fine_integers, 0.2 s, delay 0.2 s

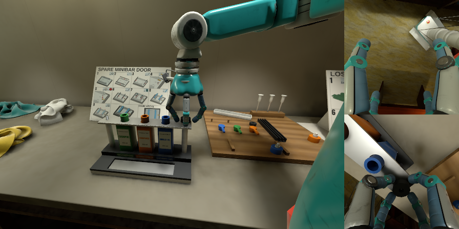R 361 -348 952, -1 -2 -100, -78 -63 2, 35, tips 0 -24 123, 24 0 123, 0 24 123, -24 0 123. L 347 299 1222, 0 0 -100, 0 -100 0, 126, tips 0 73 123, 73 0 123, 0 -73 123, -73 0 123. Base. Head -46 23. Camera 141 -66 1117, 64 -66 -39, -72 -70 0
36124,-34834,95222,28191,-13433,-18,3529,0,-2420,12332,2444,0,12309,0,2449,12294,-2436,0,12328,34685,29935,122202,31409,-22,-51,12610,0,7273,12311,7280,0,12308,0,-7280,12308,-7279,0,12308,0,0,0,-7968,4038

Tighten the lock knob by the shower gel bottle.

36112,-34752,95174,28002,-13969,2,2554,0,-1821,12333,1994,0,12309,0,2049,12294,-1936,0,12328,34680,29950,122235,31408,-17,-49,12610,0,7274,12311,7281,0,12308,0,-7280,12308,-7279,0,12308,-2,-4,2,-7938,4031
